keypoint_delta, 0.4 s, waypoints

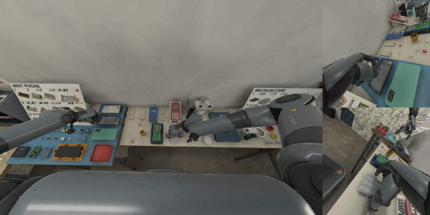R 90 737 259, 1 100 -1, -100 1 3, 41, tips 17 7 118, 27 86 119, 6 44 75, -13 40 67. L -410 617 310, 0 100 1, -58 1 -82, 0, tips 35 -77 95, 30 -110 121, 6 -40 65, -13 -37 59. Base. Camera 757, 0 83 56, 100 0 0

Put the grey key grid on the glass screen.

R500513500504500500495499500t500500500i500500500m500500500r500500500 Lt500500500i500500500m500501500r500500500 B500500500
